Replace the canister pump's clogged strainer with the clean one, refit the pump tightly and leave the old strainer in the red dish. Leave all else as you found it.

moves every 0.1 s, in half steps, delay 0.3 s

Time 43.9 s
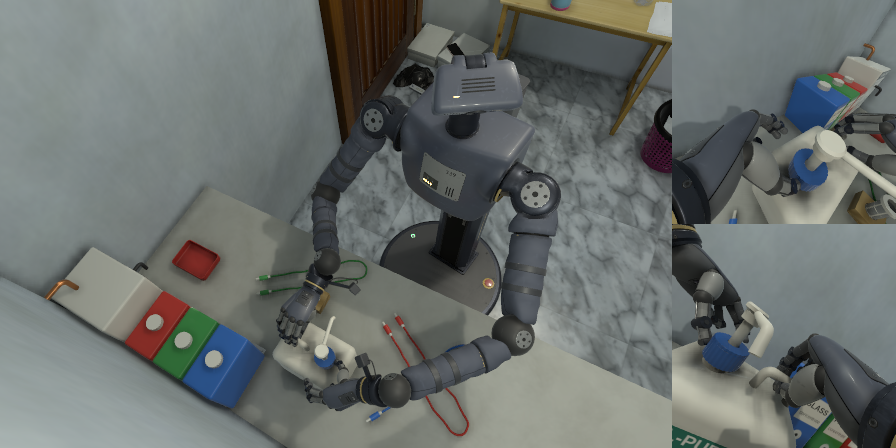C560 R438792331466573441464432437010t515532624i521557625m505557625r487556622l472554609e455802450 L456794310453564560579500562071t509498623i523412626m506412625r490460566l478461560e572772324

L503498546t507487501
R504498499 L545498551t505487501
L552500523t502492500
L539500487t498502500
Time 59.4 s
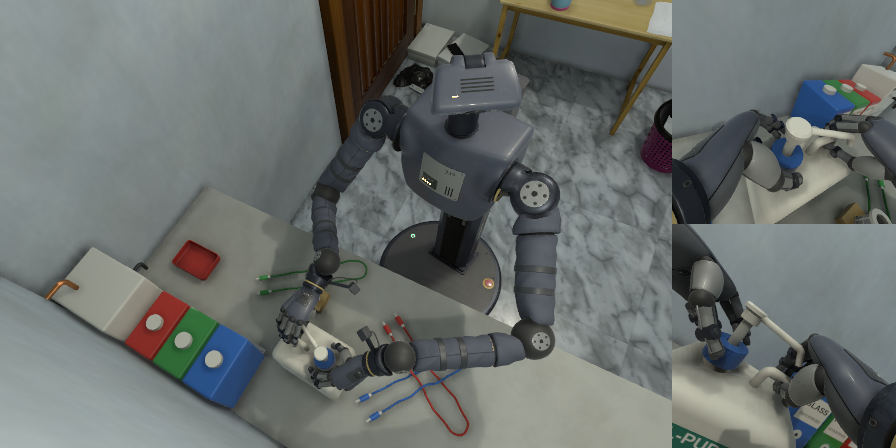C560 R438792331466573441464432437010t515532624i522557625m503556625r488556621l472554609e455802450 L458792318442564550565500576066t516493625i524412626m506412625r490460566l478461560e582769321

L499506498
L497512497
L499512498
L500504500
hold
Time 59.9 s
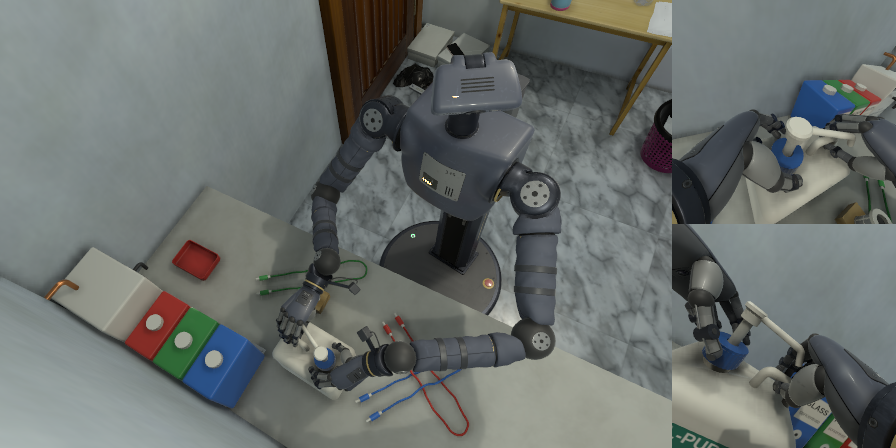C560 R438792331466573441464432437010t515532624i522557625m503556625r488556621l472554609e455802450 L458792317442564550565500576068t515495625i524412626m506412625r490460566l478461560e582770321

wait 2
Lt500497500i500502500m500504500
Lt500489500i500510500m500512500
Lm500512500
Lt500490500i500510500m500506500
Lt500503500m500504500
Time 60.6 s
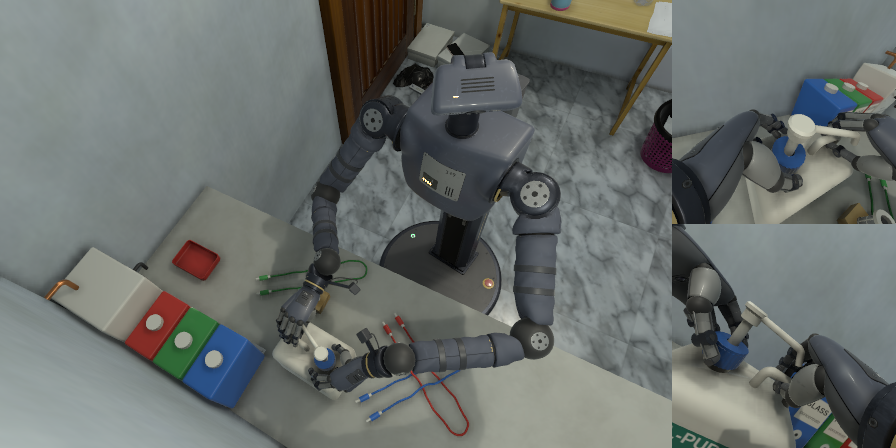C560 R438792331466573441464432437010t515532624i522557625m503556625r488556621l472554609e455802450 L457794317442564550565500576067t515494625i524412626m506412625r490460566l478461560e581770322

Lt501491499i499504499m500506499r500500499
Rt503530487i498486494 Lt502468492i498514496m499516495r500500497l501500498
Lt505447480i498523493m499524490
Lt506444476i498526492m499527489r500500497l501499497
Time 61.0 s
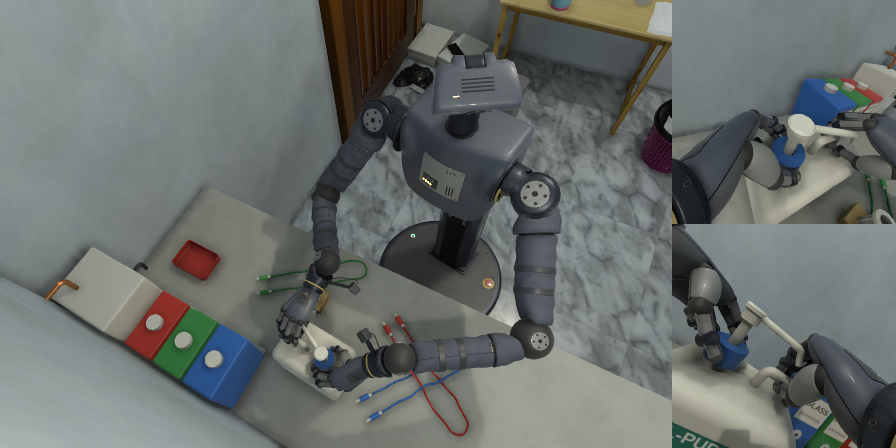C560 R438792331466573441464432437010t515532624i522557625m503556625r488556621l472554609e455802450 L457794317442564550565500576051t515488625i524423626m506422625r490460566l478461560e581770322

L501500502500496500500i498529492m499529489r500500497
L501500502500490500500t504450480i497526493m499527490r500500497l501500497
Rt504531486 L503500503500484500500t503456485i498523495m500523493r500500497l500500498
L503500503500478500500t502464490i498519496m500519495r500500497l500500498
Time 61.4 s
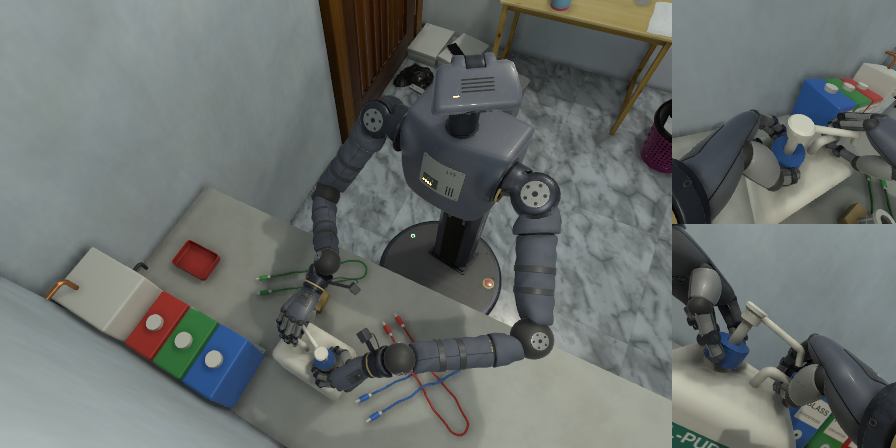C560 R438792331466573441464432437010t515532624i520557625m503556625r488556621l472554609e455802450 L457794317442564550565500576046t516485625i524425625m506424625r490460563l479460557e582770322

L501500504500472500500t501472494i499515497m500516496r500499497l500500498
L501500507500468500500t500481496i499510498m499512497r500499497l500499498
L501500507500466500500t499488498i499507499m500509498r500499497l500499498
L501500504500466500500t499490499i499505500m500507499r500499498l500499498
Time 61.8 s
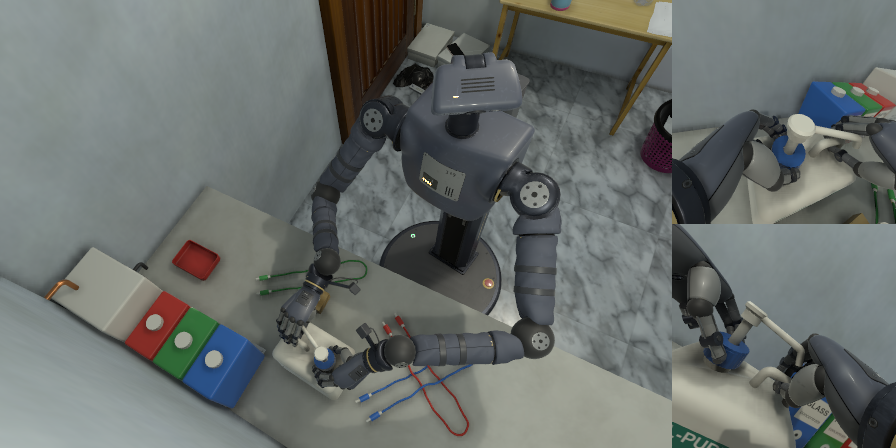C560 R438792331466573441464432437010t515532624i520557625m503556625r488556621l472554609e455802450 L458794317436564543556500583046t515485625i524424626m507424625r490460560l479460554e582772323

L501500504500470500500t500489499i499505499r500499499l500499499
L501500504500474500500t501479497i499509498m500511497r500498500
L500498503498482501500t503467493i499514497m499516495
L501498502498488501500t504456486i498520495m499522492
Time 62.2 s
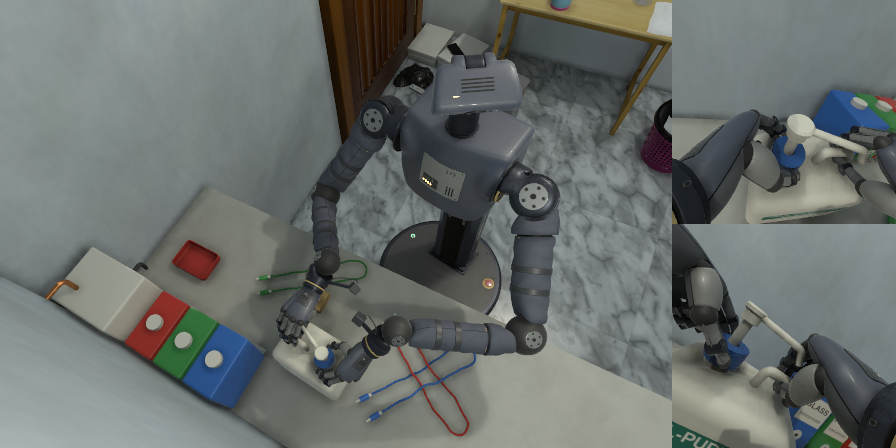C560 R438792331466573441464432437010t515532624i520557625m503556625r488556621l472554609e455802450 L458794317427564524531500595049t514488624i524425626m506424626r490459556l478459551e579781327

L501500502500494500500t504455486i498520495
Lt504457486
Lt504460488i498519495m500521493
Lt503466492i498516497m500518495r499499499
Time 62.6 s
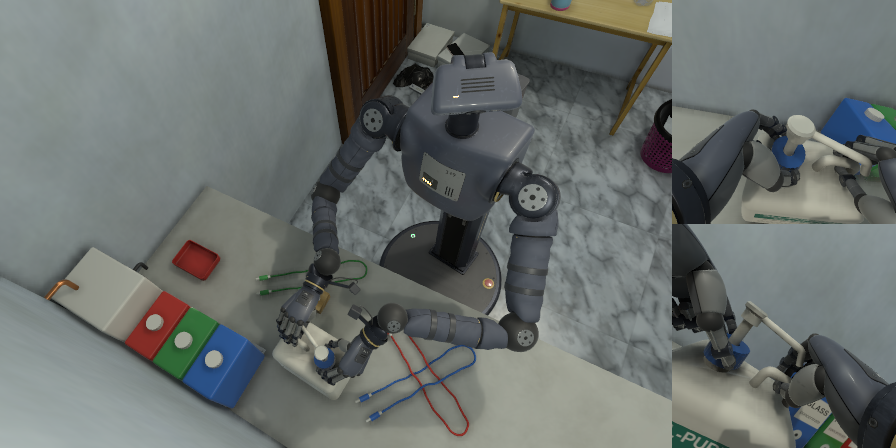C560 R438792331466573441464432437010t515532624i520557625m503556625r488556621l472554609e455802450 L458794317424564515519500598047t515487624i524425625m506424625r490457557l478458551e578783329

Lt502474495i499512498m499514496l500500499
Lt501480497i499509499m499511497
Lt501485498i499507499m500509498
Lt501489498i499505499m500507498
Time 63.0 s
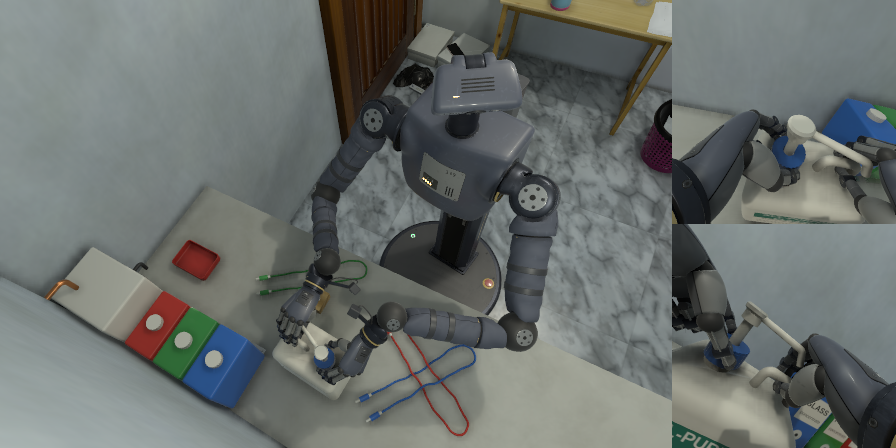C560 R438792331466573441464432437010t515532624i520557625m503556625r488556621l472554609e455802450 L458794317424564514519500598047t515486624i524425625m507424625r490457556l478458551e577783329

Lt500491499i499504499m500505499
Lt500497500i500501500m500502500
Lt500500501i500499500m500499500
Lt500501500i500498500m500498500
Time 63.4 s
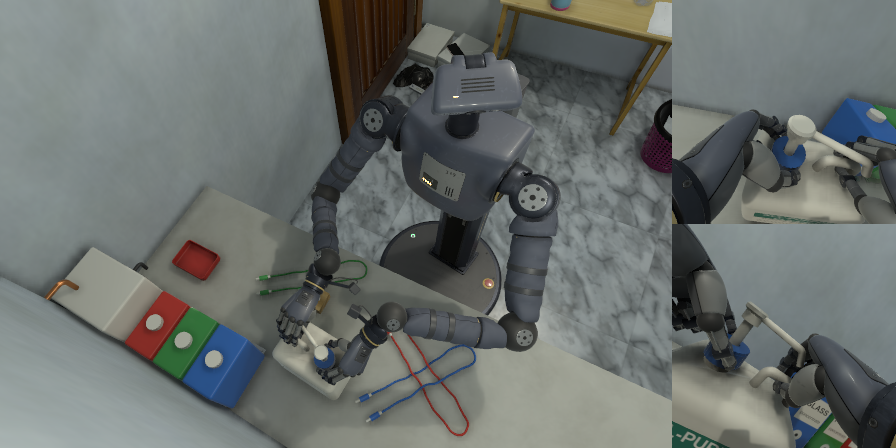C560 R438792331466573441464432437010t515532624i520557625m503556625r488556621l472554609e455802450 L458794317424564514519500598048t515488624i524425625m506424625r490457556l478458551e577783329

Lt500502500i500497500m500497500
Lt500503499i500496500m500496500
Lt500508500i500489500m500490500r500502503l501502502
Lt500505500r500501503l501502505
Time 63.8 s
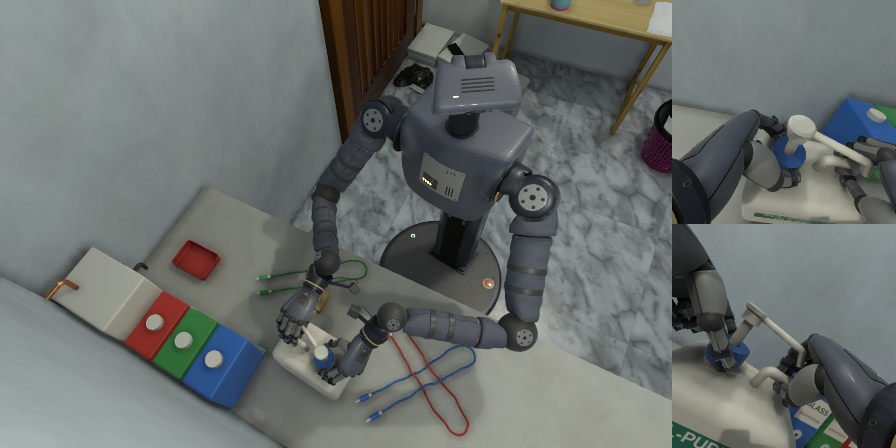C560 R438792331466573441464432437010t515532624i520557625m503556625r488556621l472554609e455802450 L458794317424564514519500598052t515490625i524423625m506422626r490457556l478458551e577783329

Lr500502506
Lt500499500r500501503
L497498505500502500500r500500502l501500504
L485498526500514500500r500502504l501500504
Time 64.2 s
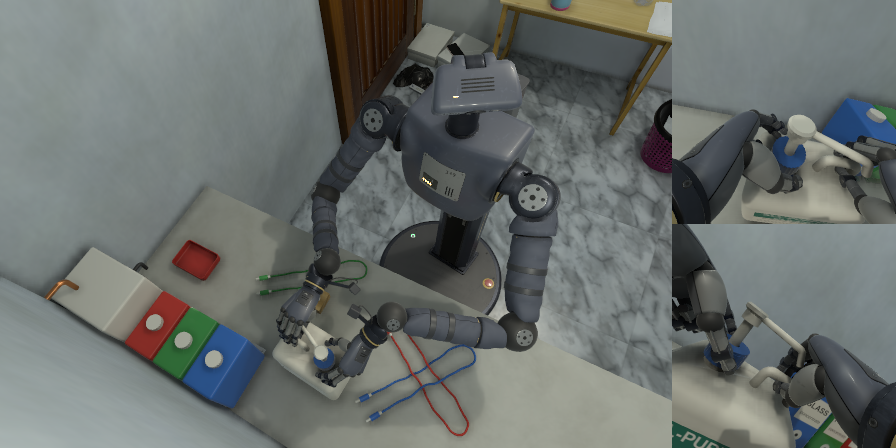C560 R438792331466573441464432437010t515532624i520557625m503556625r488556621l472554609e455802450 L458794317424564514519500598068t515496624i524413626m506413626r490458559l478461554e577783329

L479500542500526500500
L504500520500532500500r500501503l500500502
L534500494500532500500r500500502
Rt503532486 L549500484500520500500r500499502
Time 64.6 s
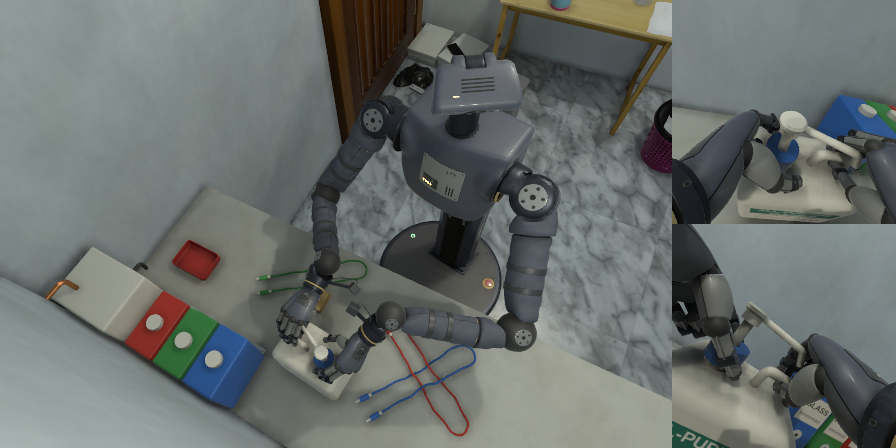C560 R438792331466573441464432437010t515532624i520557625m503556625r488556621l472554609e455802450 L456794321426564520526500597068t515495624i524412625m506412626r490460563l479461558e577782329

L556498488500508500500m499506499
L553498506i499505500m499506499
L542500514i499507500
L507500483i499509500m500499500
